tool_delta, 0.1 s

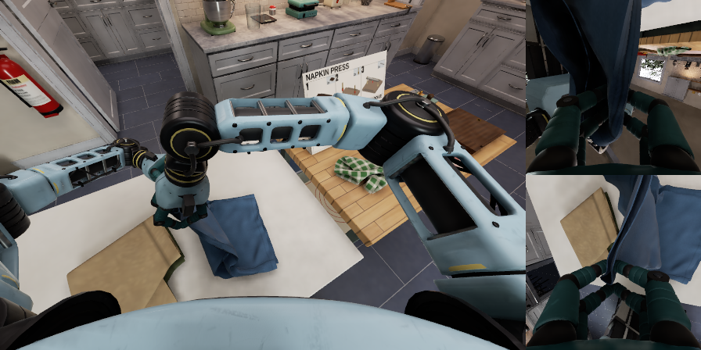R -172 348 142, -38 91 -16, 84 41 35, 0, tips 18 -10 129, 19 6 127, -19 5 128, -19 -5 128. L -218 418 280, 90 7 -42, 42 7 91, 0, tips 18 8 128, 19 -9 129, -19 -10 130, -19 6 128. Base. Head 0 54. Camera 621, 0 81 58, 100 0 0

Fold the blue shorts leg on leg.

R501468507498500500500t500521488i500473482m500472481r500527482 L497482480503489511499t500482490i500530480m500532478r500471480 B500500500 E499500
